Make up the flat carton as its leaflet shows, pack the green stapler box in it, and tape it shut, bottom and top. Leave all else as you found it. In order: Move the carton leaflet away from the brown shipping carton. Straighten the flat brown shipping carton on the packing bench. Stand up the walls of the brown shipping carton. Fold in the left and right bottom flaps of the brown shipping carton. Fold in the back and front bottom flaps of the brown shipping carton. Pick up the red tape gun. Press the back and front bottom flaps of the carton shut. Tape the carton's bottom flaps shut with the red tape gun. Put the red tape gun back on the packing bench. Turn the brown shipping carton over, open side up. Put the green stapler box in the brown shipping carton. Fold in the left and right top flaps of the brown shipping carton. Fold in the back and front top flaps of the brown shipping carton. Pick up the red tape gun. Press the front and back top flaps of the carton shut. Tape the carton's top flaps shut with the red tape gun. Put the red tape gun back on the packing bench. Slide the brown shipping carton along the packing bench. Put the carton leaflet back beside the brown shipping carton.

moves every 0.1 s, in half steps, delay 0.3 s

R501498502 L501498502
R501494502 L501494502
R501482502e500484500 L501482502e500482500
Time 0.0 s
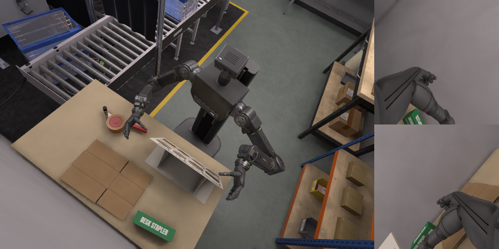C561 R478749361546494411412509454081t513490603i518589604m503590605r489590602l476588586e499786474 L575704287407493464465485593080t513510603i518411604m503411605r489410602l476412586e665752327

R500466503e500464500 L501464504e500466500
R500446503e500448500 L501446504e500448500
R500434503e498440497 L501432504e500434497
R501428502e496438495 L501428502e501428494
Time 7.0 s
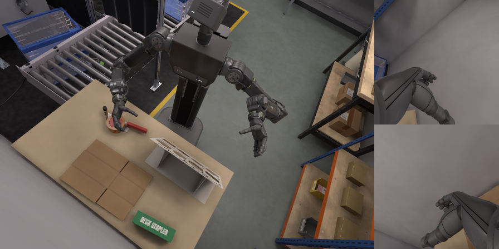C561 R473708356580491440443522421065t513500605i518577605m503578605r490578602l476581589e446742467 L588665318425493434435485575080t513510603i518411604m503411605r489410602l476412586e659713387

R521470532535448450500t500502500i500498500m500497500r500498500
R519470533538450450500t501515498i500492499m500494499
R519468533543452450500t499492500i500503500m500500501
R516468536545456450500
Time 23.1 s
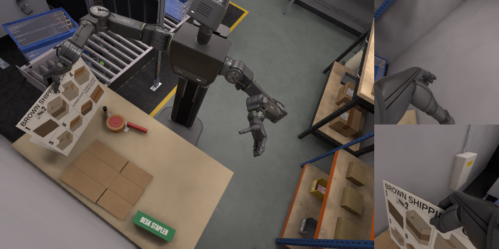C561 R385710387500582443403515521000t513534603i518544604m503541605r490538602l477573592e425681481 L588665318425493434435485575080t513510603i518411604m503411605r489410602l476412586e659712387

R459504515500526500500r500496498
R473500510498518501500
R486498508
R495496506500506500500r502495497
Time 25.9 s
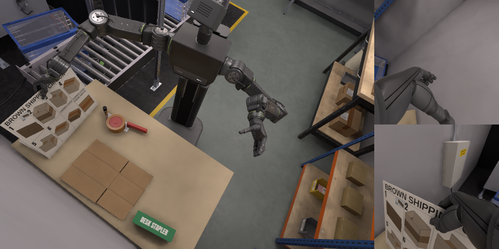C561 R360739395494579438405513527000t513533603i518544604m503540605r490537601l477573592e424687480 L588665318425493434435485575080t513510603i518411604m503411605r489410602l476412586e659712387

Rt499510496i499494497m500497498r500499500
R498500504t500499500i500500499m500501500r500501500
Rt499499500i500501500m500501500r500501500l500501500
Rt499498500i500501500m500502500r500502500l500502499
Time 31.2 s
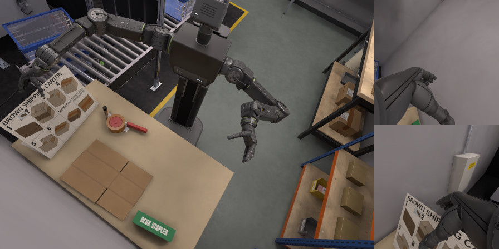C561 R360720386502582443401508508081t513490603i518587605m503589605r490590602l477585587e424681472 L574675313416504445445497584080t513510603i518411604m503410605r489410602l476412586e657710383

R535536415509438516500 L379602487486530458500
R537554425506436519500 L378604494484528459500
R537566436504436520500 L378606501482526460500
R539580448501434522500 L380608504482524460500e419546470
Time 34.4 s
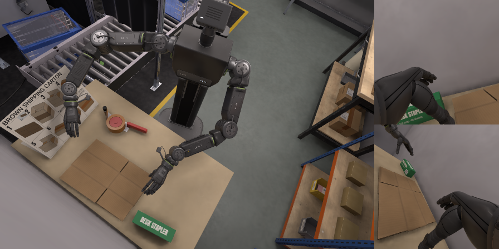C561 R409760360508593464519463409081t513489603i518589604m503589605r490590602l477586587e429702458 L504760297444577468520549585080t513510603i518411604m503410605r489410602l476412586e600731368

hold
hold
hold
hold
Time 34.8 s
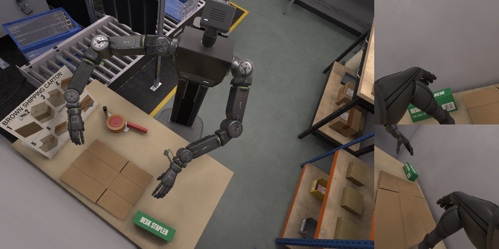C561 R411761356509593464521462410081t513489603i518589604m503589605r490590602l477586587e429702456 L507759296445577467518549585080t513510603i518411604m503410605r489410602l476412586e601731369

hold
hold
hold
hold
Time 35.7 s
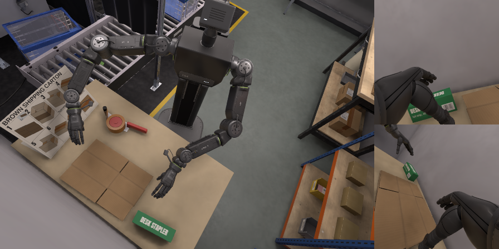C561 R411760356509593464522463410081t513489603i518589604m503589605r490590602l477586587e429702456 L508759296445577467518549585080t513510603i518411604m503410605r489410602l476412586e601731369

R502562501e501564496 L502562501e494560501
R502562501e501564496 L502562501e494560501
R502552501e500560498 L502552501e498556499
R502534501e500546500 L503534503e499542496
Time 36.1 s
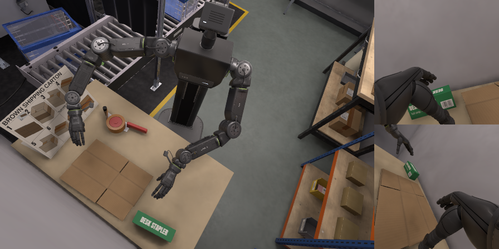C561 R411767356509593464522463410081t513489603i518589604m503589605r490590602l477586587e429709455 L508766296445577467518549585080t513510603i518411604m503410605r489410602l476412586e601738369

hold
hold
R503500503 L502500501
hold
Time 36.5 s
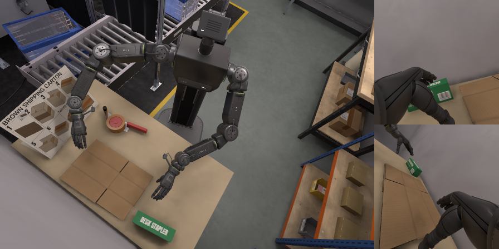C561 R411775356509593464521463410081t513489603i518589604m503589605r490590602l477586587e429717456 L508774296445577467518549585080t513510603i518411604m503410605r489410602l476412586e601745369

hold
hold
R504508499 L500508502
R503520497 L496520501
R504538493 L492538500
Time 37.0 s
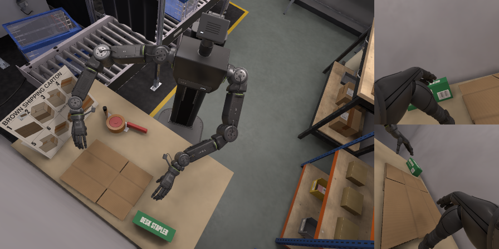C561 R411775356509593464521463410081t513489603i518589604m503589605r490590602l477586587e429717456 L508774296445577467518549585080t513510603i518411604m503410605r489410602l476412586e601746369

R506554490e513550478 L487554499
R507566488 L485566499
R508570490 L484568500
R508560490 L486558501
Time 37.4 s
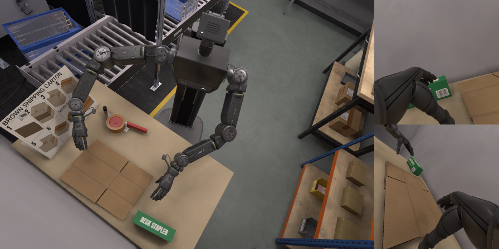C561 R411780355509593464522462410081t513489603i518589604m503589605r490590602l477586587e430721454 L507779295445577467518549585080t513510603i518411604m503410605r489410602l476412586e598748370

R507544494e515544478 L490544502
R505524497e511530487 L497526503
hold
R502502501
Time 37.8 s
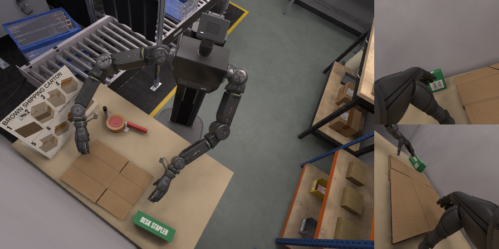C561 R412790353509593464522462410081t513489603i518589604m503589605r490590602l477586587e432729450 L504789295445577467518549585080t513510603i518411604m503410605r489410602l476412586e590751374

hold
hold
R502498501
hold
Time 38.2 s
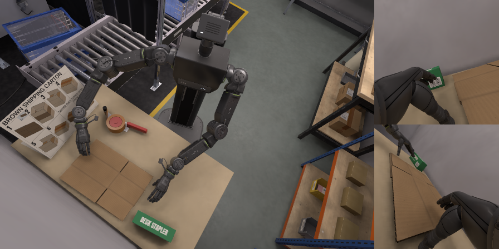C561 R412792353509593464521463410081t513489603i518589604m503589605r490590602l477586587e433731450 L503791295445577467518549585080t513510603i518411604m503410605r489410602l476412586e589751375

L505496503
hold
L505496503
L503496503
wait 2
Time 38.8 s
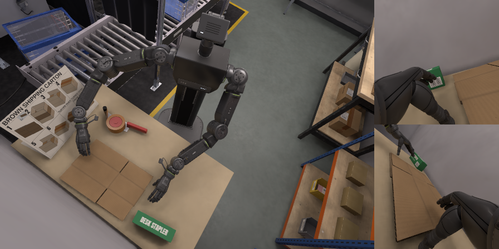C561 R412792353509593464522463410081t513489603i518589604m503589605r490590602l477586587e433731450 L504790295445577467518549585080t513510603i518411604m503410605r489410602l476412586e589751375

hold
R502500501 L502500501
R502502501 L502502501
R502506501 L502506501
R502506501e507516494 L502508501
R502508501e509518494 L502508501
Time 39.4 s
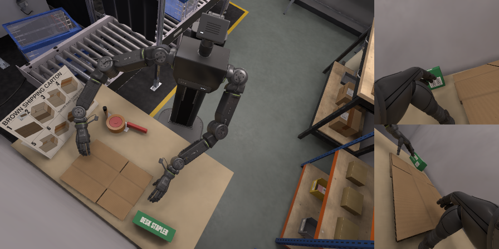C561 R412792353509593464521463410081t513489603i518589604m503589605r490590602l477586587e433731449 L504791295445577467518549585080t513510603i518411604m503410605r489410602l476412586e589751375

R502508501 L503508503
R502510501 L503508503
R502508501 L503508503
R502498501 L502498501
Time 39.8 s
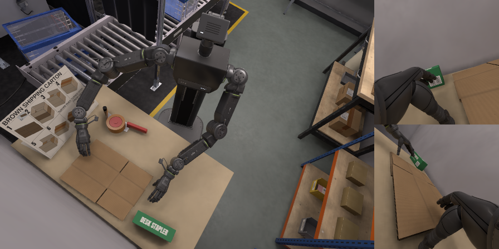C561 R412794353509593464522463410081t513489603i518589604m503589605r490590602l477586587e434733449 L504792295445577467518549585080t513510603i518411604m503410605r489410602l476412586e588752376

hold
Lt499502499
hold
hold
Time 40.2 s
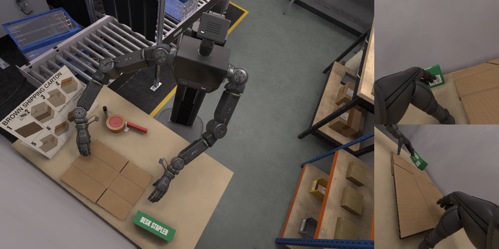C561 R412794353509593464522463410081t512490603i518589604m503589605r490590602l477586587e435734449 L504792295445577467518549585080t513510604i518411604m503410605r489410602l476412586e588752376

Lt499501500
hold
L501498504
R506496501 L499498506
R510496498 L496498509498500500500
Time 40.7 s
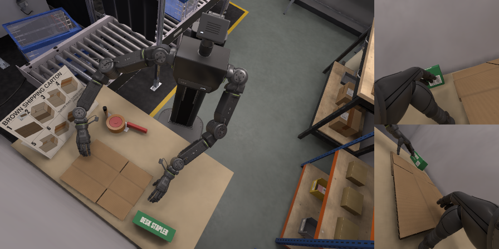C561 R412794353509593464522463410081t513489603i518589604m503589605r490590602l477586587e434734449 L504792295445577467518549585080t513510603i518411604m503410605r489410602l476412586e588752376

R514494497 L493500512
R516494496 L491500521499500502500t500502499
R514494499498498500500 L490500529
R508496506 L493500541499498502500
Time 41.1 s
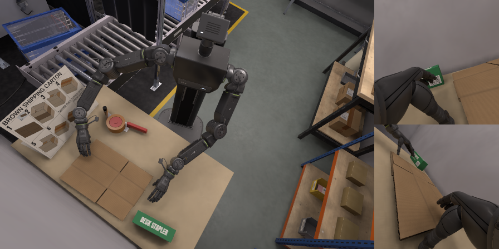C561 R413794353509593464521463410081t513489603i518589604m503589605r490590602l477586587e434733449 L503792296445577467518550585080t512510603i518411604m503410605r489410602l476412586e588752376

R501496514500496500500 L499500556498496500500
R495496522500494500500 L504500569t500504499
R490496527500492500500 L511500580498496500500t500504498
R490496527500492500500 L516500583500496500500e543540535
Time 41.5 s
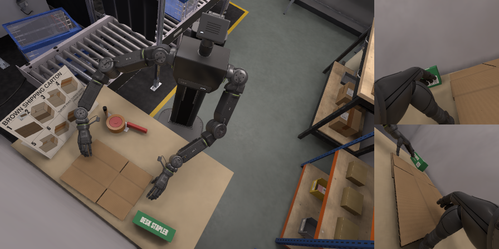C561 R414793352509593463522462410081t513489603i518589604m503589605r490590602l477586587e434733450 L501792300445576466517550585080t513509603i518411604m503410605r489410602l476412586e590756379

R495498524500492500500 L522500583500494500500e548538536
R505498519500490500500e503508505 L530500581500494500500t500502499e550534535
R513498513500488500500 L539500579500494500500t500500501
R526498506500486500500 L550500570t499498501
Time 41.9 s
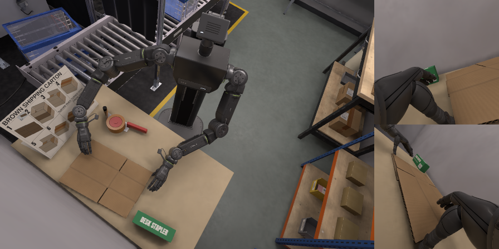C561 R413793356511593464526462411081t513489603i518589604m503589605r490590602l477586587e434733452 L503792312446576465515550585080t513510602i518411604m503410605r489410602l476412586e597762385

R535498500500486500500 L556500561502496500500t499497501
R547498491500484500500 L562500545502496500500t499497501
R557498482500482500500 L568500527
R568498473500480500500 L574500509502498500500t499501500e568500508
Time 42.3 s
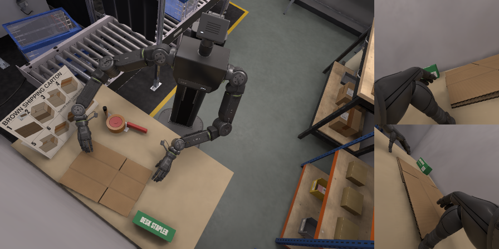C561 R415793358513593464531462413081t513489603i518589604m503589605r490590602l477586587e434734452 L509792324447577463513550586080t514509603i518411604m503410605r489410602l476412586e606767391

R575498472500480500500 L580500497t499503499e570492500
R580498475500480500500 L580500489504500499500e569486496
R583496478500480500500 L578500483e568482494
R585498484500478500500 L578500483504502499500t499502499
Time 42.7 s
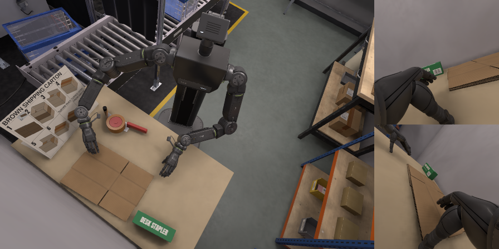C561 R424793355516593466540462416081t513489603i518589604m503589605r490590602l477586587e435735450 L519792328448577463511549587080t513508604i518411604m503410605r489410602l476412586e617768393

R585498488498478500500 L579500485
R587498494498476500500 L578500492504502499500
R587498502500476500500t500503501 L579500495
R586498508500476500500e501500496 L579500502504502499500
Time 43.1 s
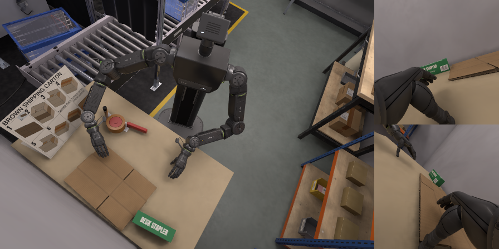C561 R437793352520593468549463421081t512487602i518589604m503589605r490590602l477586587e435736449 L532793326449578465512547587080t513510603i518411604m503410605r489410602l476412586e628765392

R586498514500476500500t500506502e500498498 L578500506
R585498519500476500500t500507503e500500500 L577502512504502499500t499500500
R584498523500476498500t499508503e500502502 L576502517503502497500t500500501
R583498527500474498500t499507502e501502504 L573500522503502497500
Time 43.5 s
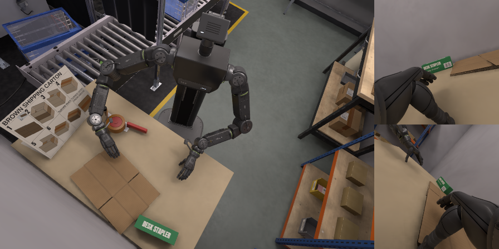C561 R450793352523593471559463428081t513485601i518589604m503589605r490590602l477586587e436736448 L544793325449579467513545588080t513511603i518411604m503410605r489410602l476412586e639762394

R580498532500472498500t498506502e499500504 L570502526504502499500
R573498540500470500500 L566502534504502499500
R565498550500466500500 L559502541506502499500
R551496551500468500500t498502500 L551500543
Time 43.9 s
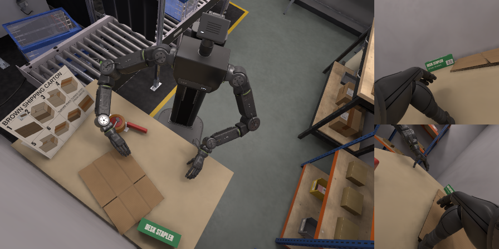C561 R464793356527593474568462437081t514491604i518589604m503589605r490590602l477586587e436736449 L556793328449580469514543589080t513511603i518411604m503410605r489410602l476412586e649757398

R536498549500470500500t500498499 L546498538505502497500e543466518
R517498529500478498500t500496499 L535496518e530470507
R499498502500486498500t501496499 L525496492e517476492
R487498470 L510496463e498488476
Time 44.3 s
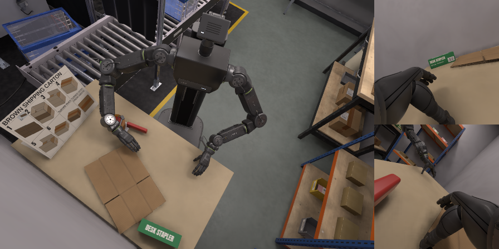C561 R474793363531593479578463450081t512494605i518589604m503589605r490590602l477586587e435735451 L565793334450582472515541590080t513510603i518411604m503410605r489410602l476412586e658753402

R480498443 L497496437e480494461
R479498423t500499500 L487498421e468498452
R479498412 L481498412e460500446
R481498414 L480498416
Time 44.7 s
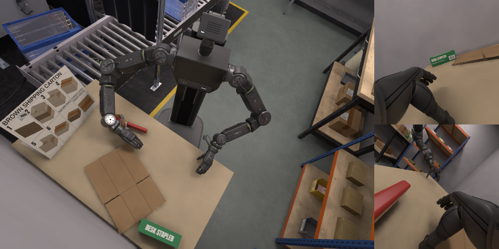C561 R474793363534592482581462456081t513490603i518589604m503589605r490590602l477587586e436737447 L569793333450582473516539590080t513510603i518411604m503410605r489410602l476412586e659750400

R487498421t495505502 L478498425
R498498439t494506502 L481500445
R507498459t495506502 L480500468
R511500477t496505501 L484502485
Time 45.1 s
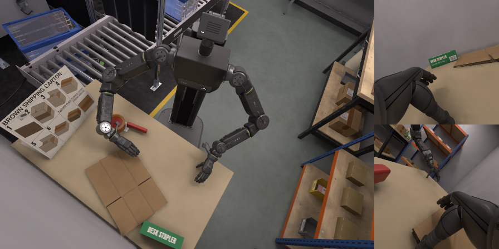C561 R470793350534592482581462456081t516486602i518589604m503589605r490590602l477587586e441741435 L566793319450583474517539591080t513510603i518411604m503410605r489410602l476412586e652750391

R510500489t496505501 L487502497
R509500496 L492502500
hold
hold
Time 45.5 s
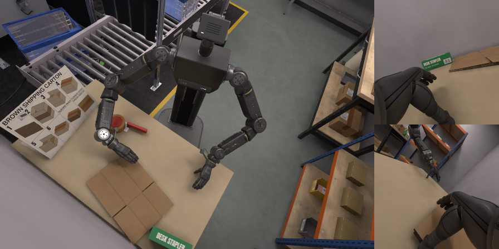C561 R471793343534592482581462456081t513489603i518589604m503589605r490590602l477587586e444742429 L562793313450582473517539591080t513510603i518411604m503410605r489410602l476412586e649751388

Rt498504501
hold
hold
Rt498504501
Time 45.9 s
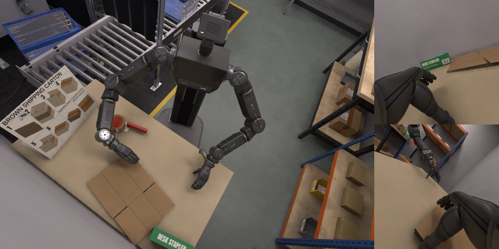C561 R471793343533592482581462456081t513489603i518589604m503589605r490590602l477587586e444742429 L562794313450583473516539591080t513510603i518411604m503410605r489410602l476412586e648751388

hold
L500500502
Rt499504501 L500502502
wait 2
Rt498504501
L500500500
Rt498504500 L497494495
Rt498505500 L490488486500500498500
L479482474502500491500
L470476460508498482500
Rt497502500 L461478448513498468500
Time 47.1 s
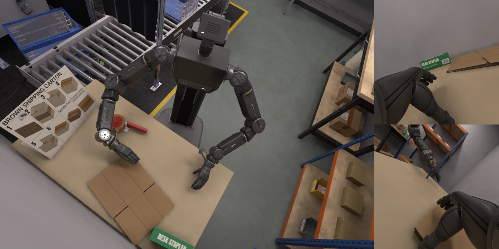C561 R471793343533592482581462456081t513490603i518589604m503589605r490590602l477587586e444742429 L561793313451583474517539591080t513511603i518411604m503410605r489410602l476412586e647751387

L455480439518498457500
L451486434521498450500e399434405
L448490430522498447500e380436412
L445496427519498450500e363442426
